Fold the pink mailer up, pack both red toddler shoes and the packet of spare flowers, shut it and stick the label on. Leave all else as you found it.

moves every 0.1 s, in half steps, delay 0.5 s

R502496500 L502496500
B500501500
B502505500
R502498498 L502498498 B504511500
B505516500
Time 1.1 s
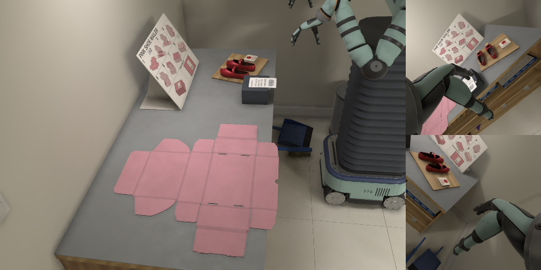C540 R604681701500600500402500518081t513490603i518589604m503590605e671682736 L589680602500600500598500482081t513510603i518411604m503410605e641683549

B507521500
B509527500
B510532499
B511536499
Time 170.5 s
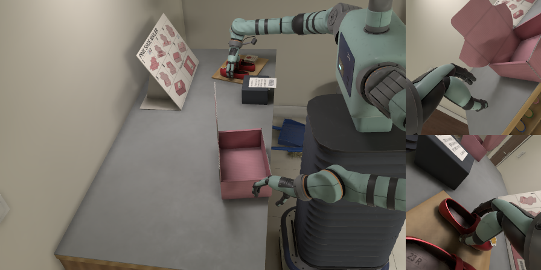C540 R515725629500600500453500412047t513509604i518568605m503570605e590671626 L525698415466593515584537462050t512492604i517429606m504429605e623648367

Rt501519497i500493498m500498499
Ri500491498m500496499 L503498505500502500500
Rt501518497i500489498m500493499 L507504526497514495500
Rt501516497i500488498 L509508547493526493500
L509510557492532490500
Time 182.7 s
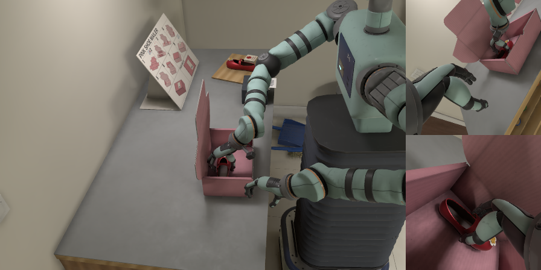C540 R495726473500600500401500511048t513508605i518569605m504570605e542668541 L520699415478597513584526452050t513492604i517429606m504429605e607632365

R504476503
R504482503
hold
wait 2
R509456508t500494500i500506500m500505500
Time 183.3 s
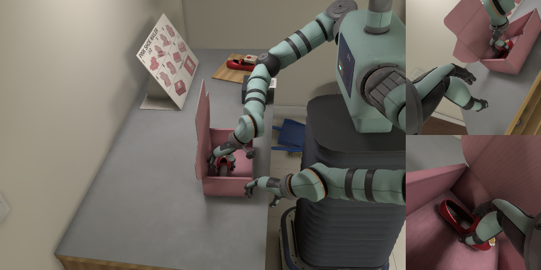C540 R495725473500600500401500511049t513509605i518570605m504570605e541667541 L520699415478597513584526452050t513492604i517429606m504429605e607632365

R520418520500496500500t500490500i500510500m500510500
R534418546500490500500
R541434570500484500500e482480590
R542446584500482498500i500502500e488478600
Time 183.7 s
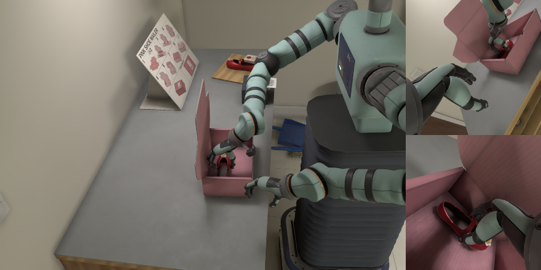C540 R495723473500600500401500511049t513509605i518570605m504570605e541667541 L520699415478597513584526452050t513492604i517429606m504429605e607632365

R539454590500482498500
R530472596502480498500
R520490604502480498500
R515498609500480498500
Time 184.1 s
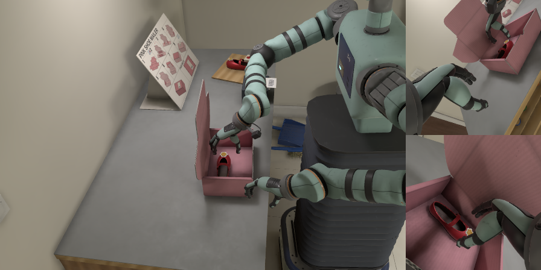C540 R501707482499600500400499504067t513500605i518579605m504579605e537662556 L520699415478597513584526452050t513492604i517429606m504429605e607632365

R515498609500480498500
R515498609502478498500
R515498609502478498500
R515498609500480498500
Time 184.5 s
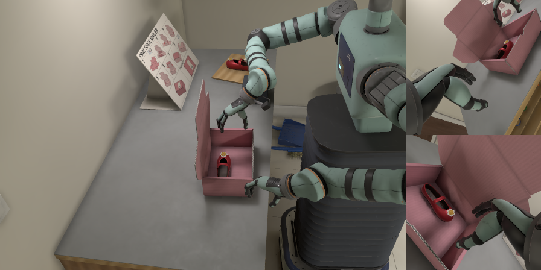C540 R507701503499600500401499489069t513499605i518580605m504580605e539660581 L520699415478597513584526452050t513492604i517429606m504429605e607632365

R513498609500480498500
R513498609500480500500
R515498607500480500500
R515498607500478498500
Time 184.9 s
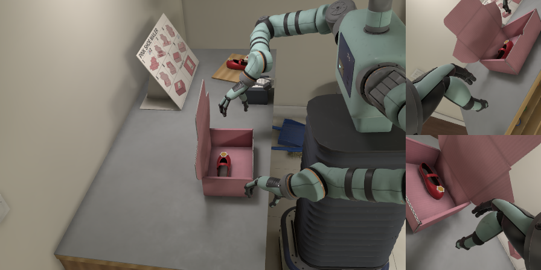C540 R510701526499600500404499473069t513499605i518580605m504580605e552658606 L520699415478597513584526452050t513492604i517429606m504429605e607632365

R513498607500478498500
R513498605500480500500
R513498605500480500500
R513498607500480500500
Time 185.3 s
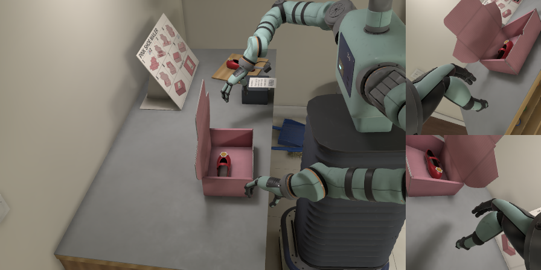C540 R512701547500600500408500460069t513499605i518580605m504580605e566652621 L520699415478597513584526452050t513492604i517429606m504429605e607632365

R513498607500478500500
R513496607502478500500
R513496607502480498500
R513498605500478500500
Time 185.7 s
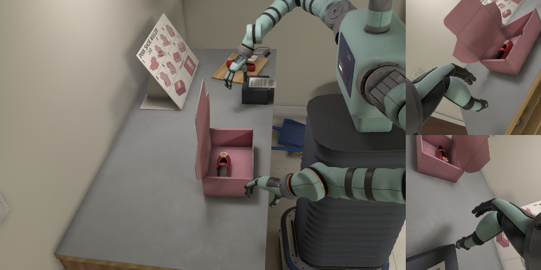C540 R516701574500600500417500444069t513499605i518580605m504580605e589637633 L520699415478597513584526452050t513492604i517429606m504429605e607632365

R514498603500478500500
R514496603500478500500
R513496605500478500500
R514498603500478500500
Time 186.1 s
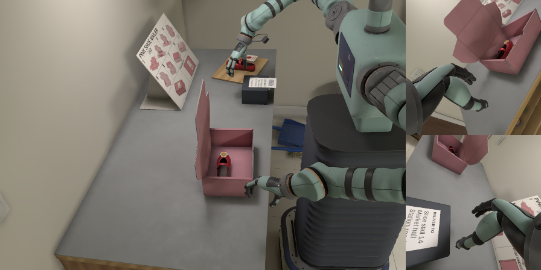C540 R518701595500600500426500433069t513499605i518580605m504580605e597631634 L520699415478597513584526452050t513492604i517429606m504429605e607632365

R514498603502480498500
R512500600502480498500
R510508592502480500500e463558492
R507548555502488498500e472576488
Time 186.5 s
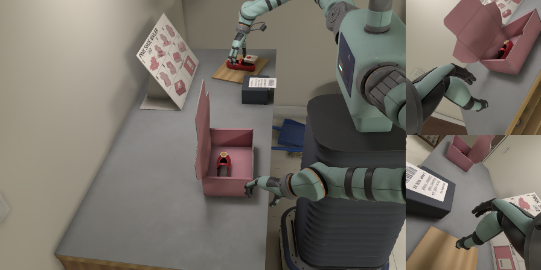C540 R521701619500600499438499422069t513499605i518580605m504580605e601631635 L520699415478597513584526452050t513492604i517429606m504429605e607632365

R505582515e480580488
R504558499e491550492
R503518496
hold
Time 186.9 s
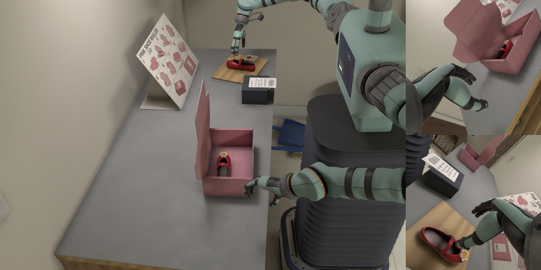C540 R523701642499600499451499413069t513499605i518580605m504580605e597638635 L520699415478597513584526452050t513492604i517429606m504429605e607632365

hold
hold
hold
R500498498
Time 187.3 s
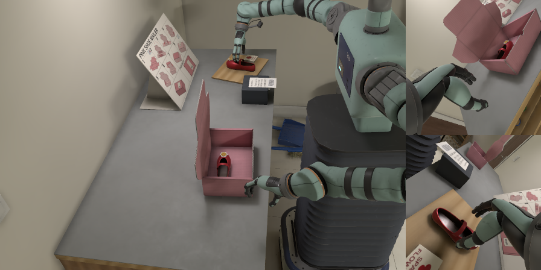C540 R524714647500600499454499411069t513499605i518580605m504580605e592653633 L520699415478597513584525452050t513492604i517429606m504429605e607632365

R498498498
hold
hold
hold
R504520499500498500500t500505500i500496500m500495500
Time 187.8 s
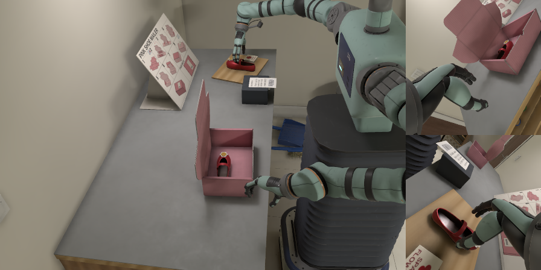C540 R524714646500600500454500411069t513499605i518580605m504580605e592653633 L520699415478597513584526452050t513492604i517429606m504429605e607632365

R506542499e496534489
R506546499i500496500e495546487
R504542499t500505500i500496500m500495500e493540486
R502526498t500505500i500496500m500495500
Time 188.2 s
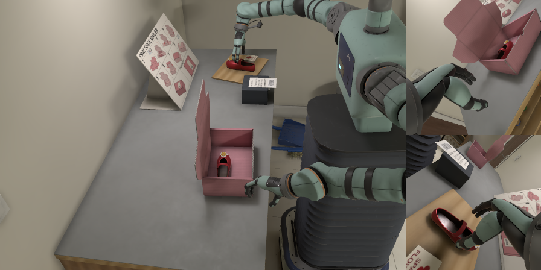C540 R523714646500600500454500411069t513499605i518580605m504580605e592653632 L520699415478597513584526452050t513492604i517429606m504429605e607632365

Ri500496500m500495500
Rt499504500i500496500m500495500
Rt499504500i500495500m500495500
Rt500504500i500495500m500495500
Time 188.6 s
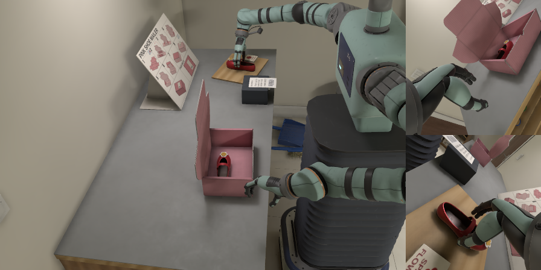C540 R524724646500600500455500411059t513504605i518575605m504575605e590661630 L520699415478597513584526452050t513492604i517429606m504429605e607632365

Rt500504500i500495500m500495500
Rt500504500i500495500m500495500
Rt500499500i500495500m499500500
Ri500495500
